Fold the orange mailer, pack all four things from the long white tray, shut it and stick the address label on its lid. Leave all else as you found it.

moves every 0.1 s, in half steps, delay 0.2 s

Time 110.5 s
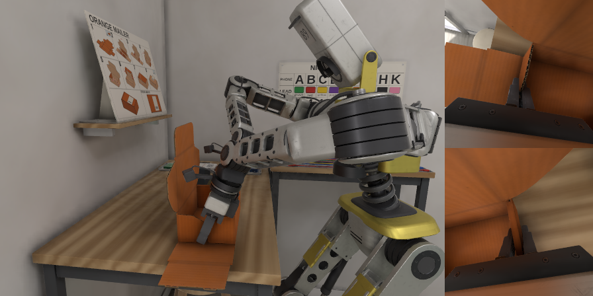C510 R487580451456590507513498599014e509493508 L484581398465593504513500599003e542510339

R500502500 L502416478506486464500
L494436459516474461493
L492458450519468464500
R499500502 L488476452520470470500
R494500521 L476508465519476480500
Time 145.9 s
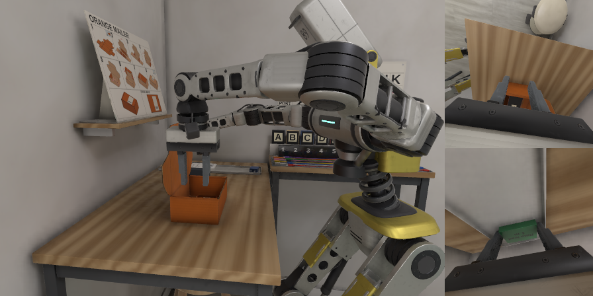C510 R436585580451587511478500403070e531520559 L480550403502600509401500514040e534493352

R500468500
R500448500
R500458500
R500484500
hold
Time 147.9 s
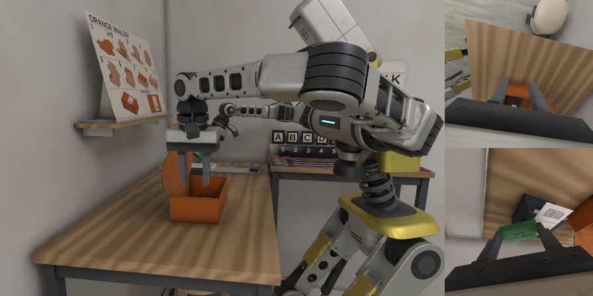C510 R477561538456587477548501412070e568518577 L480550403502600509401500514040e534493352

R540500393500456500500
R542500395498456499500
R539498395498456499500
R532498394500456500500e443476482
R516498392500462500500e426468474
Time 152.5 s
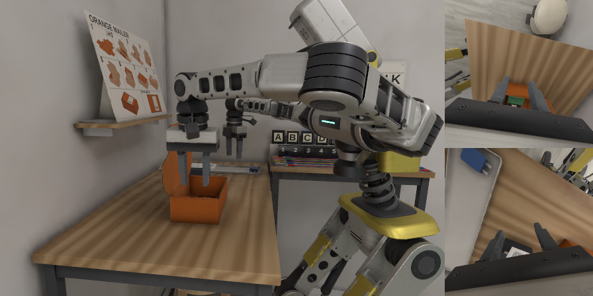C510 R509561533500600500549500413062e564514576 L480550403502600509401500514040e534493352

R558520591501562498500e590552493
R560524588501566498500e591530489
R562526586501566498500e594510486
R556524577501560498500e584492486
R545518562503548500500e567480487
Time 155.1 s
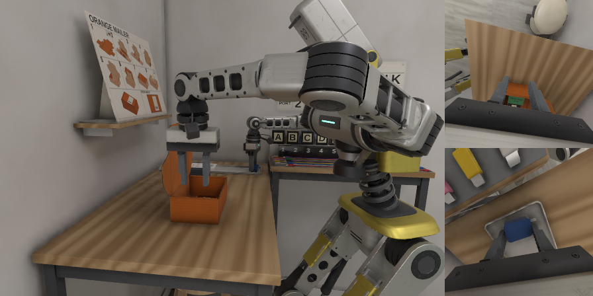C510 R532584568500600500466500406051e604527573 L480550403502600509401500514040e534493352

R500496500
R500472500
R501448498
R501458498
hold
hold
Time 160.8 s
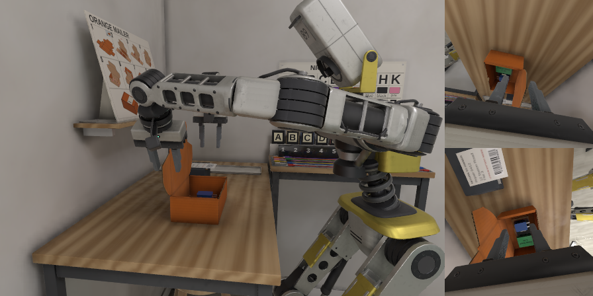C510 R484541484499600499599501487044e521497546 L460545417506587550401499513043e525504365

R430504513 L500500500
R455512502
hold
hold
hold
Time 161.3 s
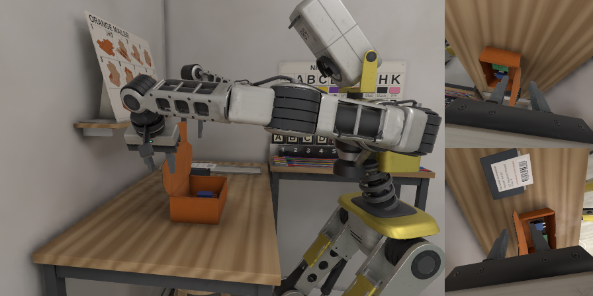C510 R468536492499600500599501487044e519497542 L458546417506585553401499513043e524505367

hold
hold
hold
R500500497
hold
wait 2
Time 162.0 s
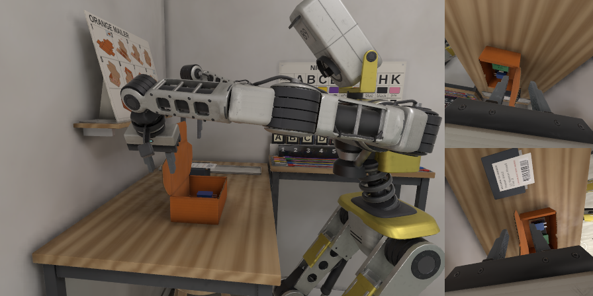C510 R468536492498600500599502487044e519497542 L458546417505585553401499513043e524505367

R499522502500500500496 L501520511500500500497
R497544500501498498492 L502538523500498500493
R496556502 L502548530501498498500
R497550500500498497480 L501542527501496498480
R499530502498498499500 L502526517
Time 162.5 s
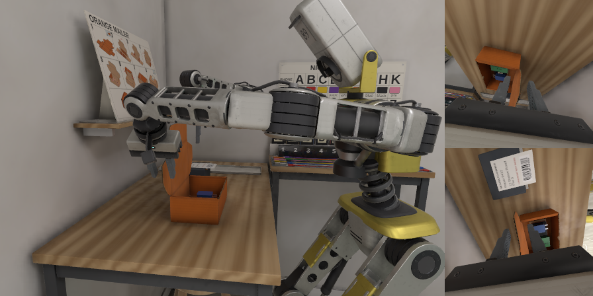C510 R467542492499600500599501488036e519499542 L458551420505585553401499512036e523507367

R500510500500498500484 L501508506500500500484
R500500500
R503500500500506500500 L503500500500496500500
R510500498499530502500e506492505 L511500499499476502500e517484457
R518500494500554503500 L520502498500454503500e535476428
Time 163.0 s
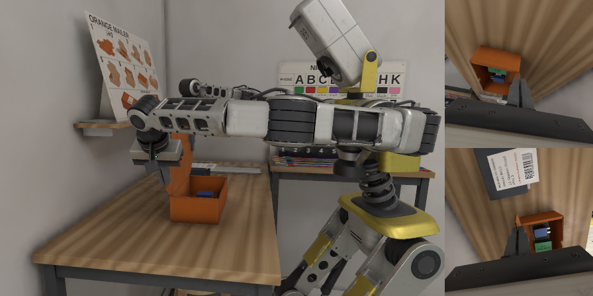C510 R467547492500600500599500489002e518502542 L459555423505585553401499510002e523510367

R522500492500566503500 L527502501500440503500e542470426
R520500491500568503500 L529502505502436501500e542460442
R519500490499566502500 L528502510502436501500
R519500487499566502500 L528502513503436500500
R515500484499564502500 L526502516503438500500
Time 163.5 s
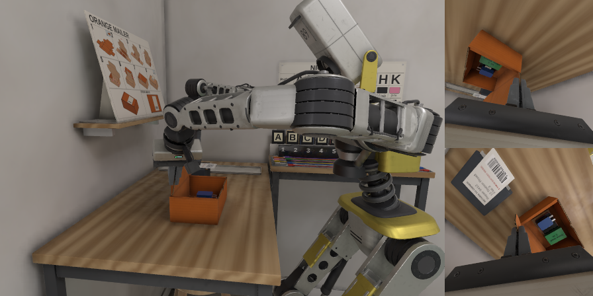C510 R472547490497600500581503442002e520500545 L464556424478584550407497464002e531503352

R513500484499562502500 L523502516503440500500
R511502483497560503500 L520502519503440500500
R511502483497560503500 L518504522503440500500e493454543
R508500481497562503500 L514504524504440501500e483476546
R504500480497564503500 L513504526504438501500
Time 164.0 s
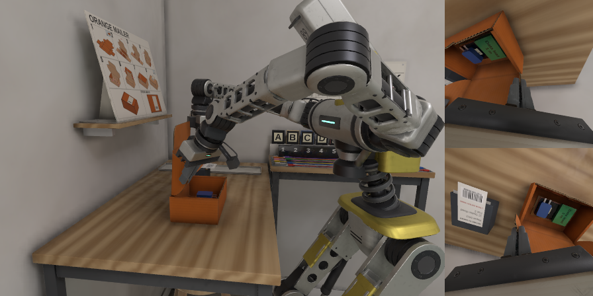C510 R476548486494600500537503407002e520499545 L470556428452582532441497419002e536487354

R504502480496564502500 L511504527506436499500
R501502480495564503500 L507504529506436499500
R505504484497548510500e501488496 L508506522507452508500
R513508490499522520500 L510512510506478518500
R521512496503504528500 L512516502504496527500
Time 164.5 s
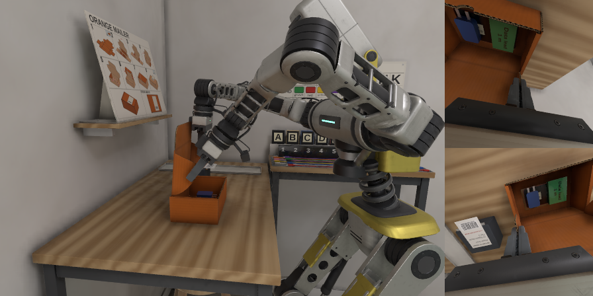C510 R477548481491600501480499402002e519497542 L473556434439579504494500400002e531482370

R523516498505498532500 L514520499503502531500e492514504
R523518498506498533500 L513522497504502534500e487522510
R523520498506498533500 L511524499504502534500
R521520499506498533500 L510522500503500531500
R517520498504498529500 L508522499503500528500
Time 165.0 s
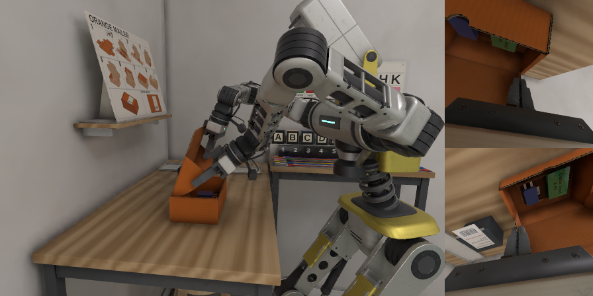C510 R482552480463593505477496403002e522496546 L476561434419559505496504400002e528484373

R514518499504498524500 L506518499502500523500
R510514498505498517500 L504516501502500517500
R507508501508492509500 L503510497497508510500e497498516
R503504505513482500514 L503508497489520504500e517430565
R502500507513482497500 L501504493487518500500e526408588
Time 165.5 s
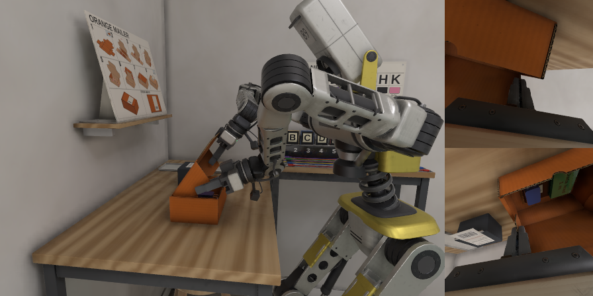C510 R486556480442581508480495402002e522498547 L478565434408538508494505400002e523495377

L499504494491508498500
Le506486521
hold
R506490499
R517476498
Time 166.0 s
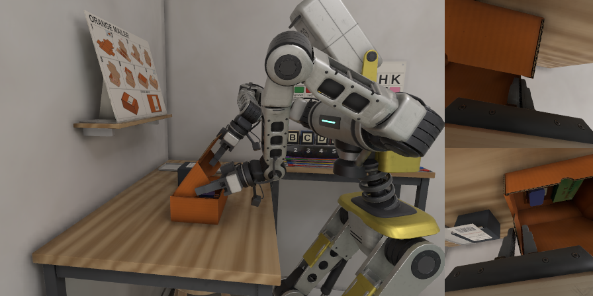C510 R486557481442581508490502401016e523497547 L478565433408537515483498401002e527482389

R524464496e510474500
R528460497501500498510
R521464506504488495500
R510472523507472488517
R499474536510458478500
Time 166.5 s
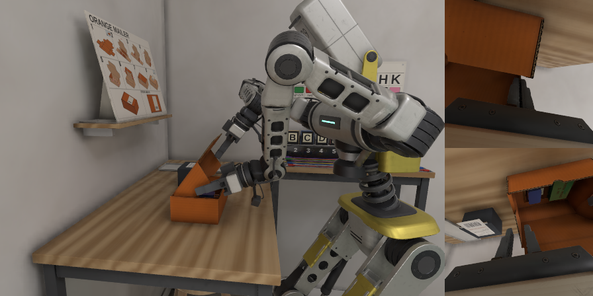C510 R492549481442581508491503400026e524493547 L478565433408537515483498401002e527481389

R496466540514448473511
R491458534514444473500
R486452520514442473509
R481448505517440473500
R479450491517440473500e477470468
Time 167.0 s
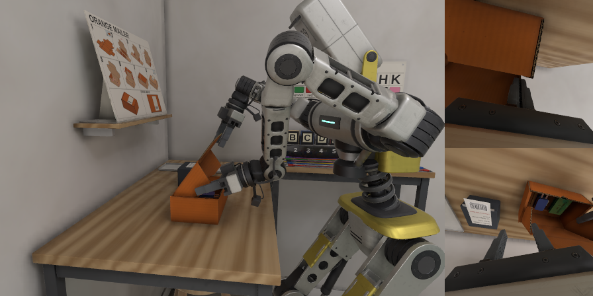C510 R491540489460591495534510406060e536495559 L478565433408537515483498401002e527481389

R476456478517440473500
R472460467517440473505
R472468459515442471500
R472474452514442473500
R471484438512446482500
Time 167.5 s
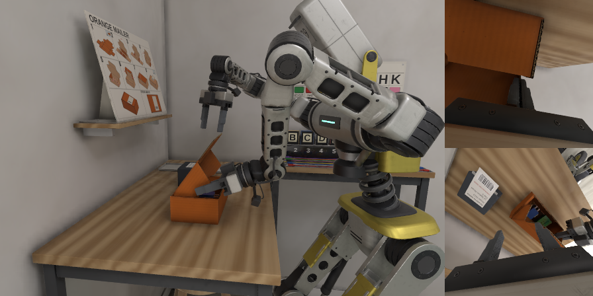C510 R485527485488599495580507440066e529489550 L478565433408537515483498401002e527481389

R468494415506452492500
R471500409501460498500
R476504419499468502503
R483504445499480502500
R492502475499492502500
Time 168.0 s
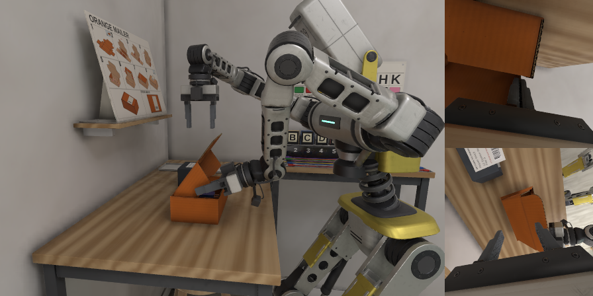C510 R478524465501600500598499480066e516486526 L478565433408537515483498401002e527481389

R495500496500498503500
R499500502
R500500500500500500500
R500500500
hold
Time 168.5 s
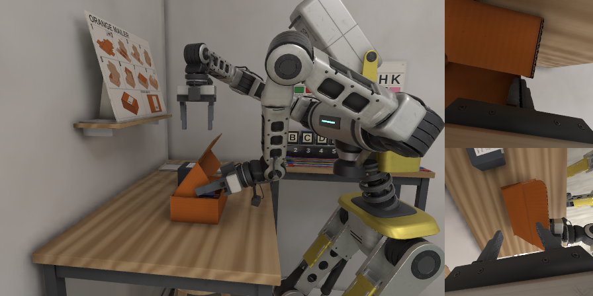C510 R476525460500600500599500487069e514486519 L478565433408537515483498401002e527481389

hold
R516532500500502500500e502506517
R533564501500504500500e502514530
R540570499
R538560495
R532560495501500506500
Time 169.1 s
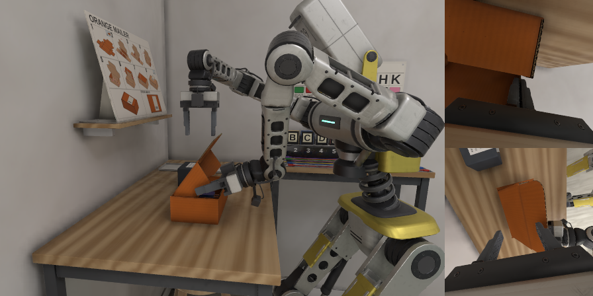C510 R479531460500600500599500486069e514487522 L478565433408537515483498401002e527481389

R524564496502500510500
R504564498503500513500
R487560500503500513491
R482548503
R485532503500500503483
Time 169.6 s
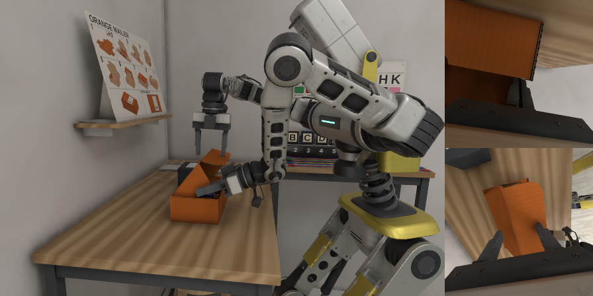C510 R486546459494600501599506485068e513492527 L478566433408537515483498401003e527482389

R487518503501500511500
R490518502503500518500 L499498502500500500510
R493514502503500515500 L500498500500500500508
R496510502
hold
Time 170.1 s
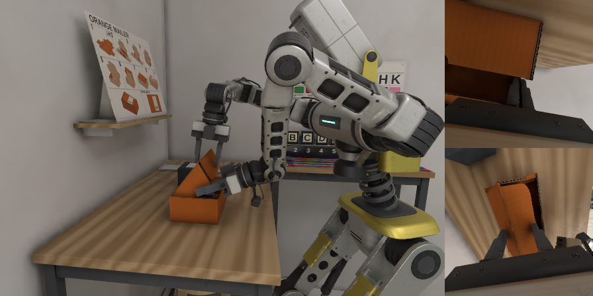C510 R483553459483599502597517485051e513494527 L478565432408538514484498401007e527482389

L506498499
L527490496e500502477
L548480492e501508454
L557476490e502508453
L554478487e506498467
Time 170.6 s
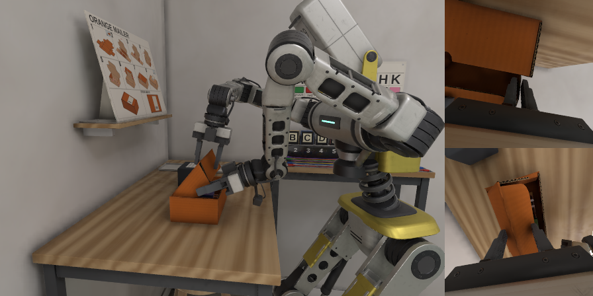C510 R482553460480598502597520486051e513494527 L480564432409538514484498401010e527481387

L531482474498504490500e521484445
R499504502500500503500 L504486457495508481509e543474406
R506514499505500517500 L484484438489516466500e577466370
R514526499506500533500 L480484432487520459500e596464369
R517534498507500542500 L486484457494516472500e569476422
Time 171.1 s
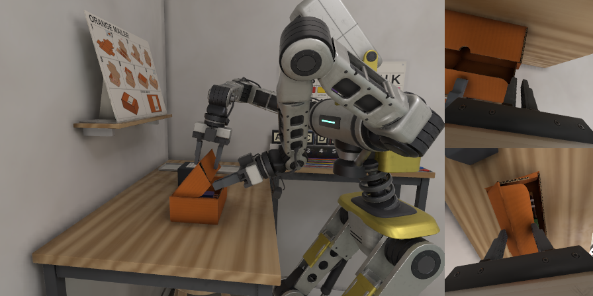C510 R483554460480598502597520486051e513494527 L490559426412544516481497402015e532479371

R517536498506500541504 L494492488499508489500e526492475
R516536500505500535500 Le504498498
R514534499504500529500
R510522500503500518500
hold
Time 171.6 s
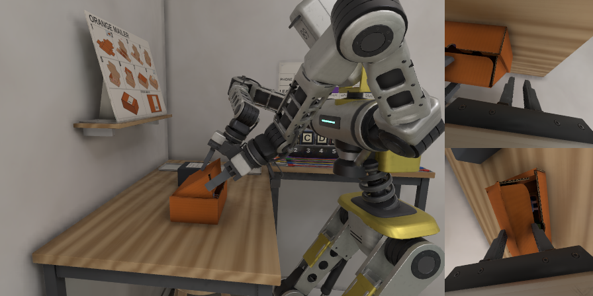C510 R487561459448585507584552487052e512492524 L487556417425562521470497405019e545474353

R500502500501500498497
hold
R500502500501500498496
hold
hold
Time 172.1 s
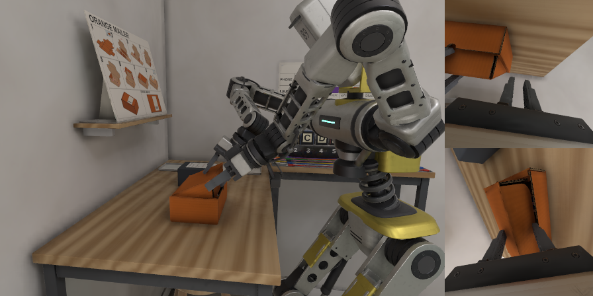C510 R488564459442581508580559488055e511493521 L487556417424562521470497405019e545474354

R503504503494502457493
R507504501489502419500
R517504498488500423506
R528512494492498447508 L500502500
R533518494495500465500
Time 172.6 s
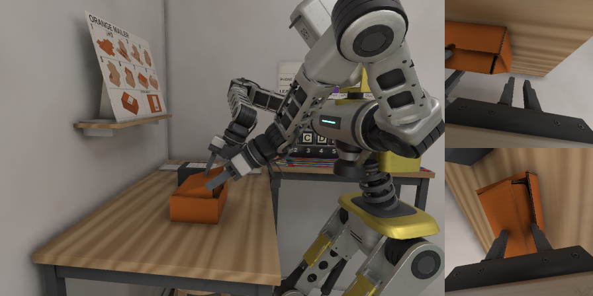C510 R489564459466594506593535486048e512495526 L487556417424562521470497405019e545474354

R533522494495500475500
R527526496497500485500
R518526497498500490500
R511516499499500494500
R506510499
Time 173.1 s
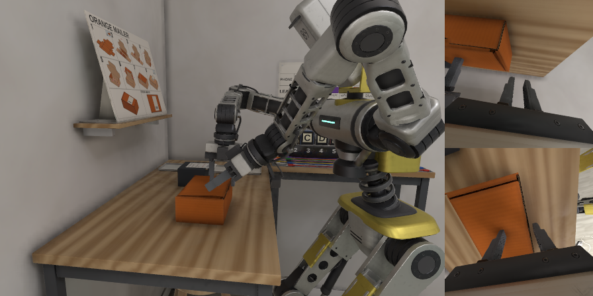C510 R496568458496600500599504485057e511501527 L487556417424562521470497405019e545474354

hold
hold
R498470506501500496493e506482505 L493498499492516494500e513496490
R490438512499502494490e514470514 L487494500483532489503e524488486
R487442523492508494500e519480534 L484490500483536489500e524478496
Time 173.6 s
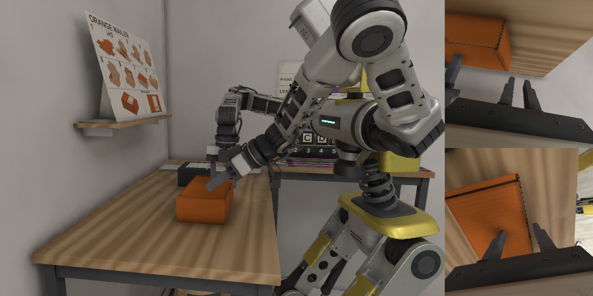C510 R497569458497600500599503485056e511501527 L487556417425563522469496405019e545474354

R495474532488514490500 L486492501483534489500e519470515
R497492536483516489500 L487494500483532489500e513466526
R499494536483518489495 L487494500486530489500e508476519
R500492538483520489500 L489492501488528490500e502490510
R497492539482520488500 L489494501488526493500e497500503
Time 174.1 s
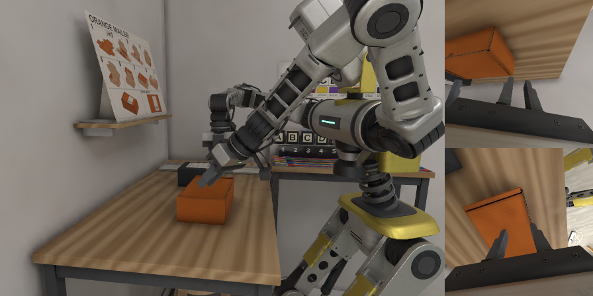C510 R495560465504600491597494476042e515499536 L484554417441574532441487420022e550468355

R497492539482520488500 L489494501488524493500e493514489
R498492540483520486495 L492496501486526491500e487538469
R499490556475528483500 L487494500482536488500e475570451
R497486577466540478496 L481492498477548484503e462576467
R495484591462546474500 L478490498474556481500e454558499
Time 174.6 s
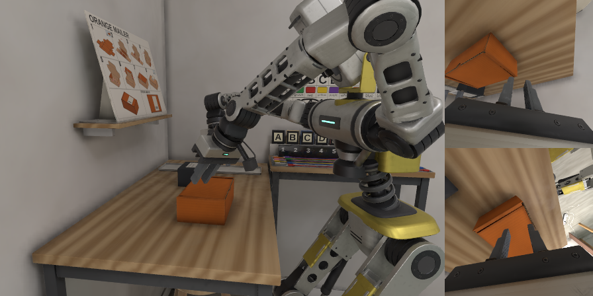C510 R495557476512595473589477460037e524504551 L480553417455582536423485439022e549471353

R495484591459546472495 L480488502472558480500
R497484590459546472500 L480488502471558482500
R497484590460546473496 L477490502473558483500
R497488590460546473500 L480490502475552483500
R497494590460546473500 L484492500479544485500
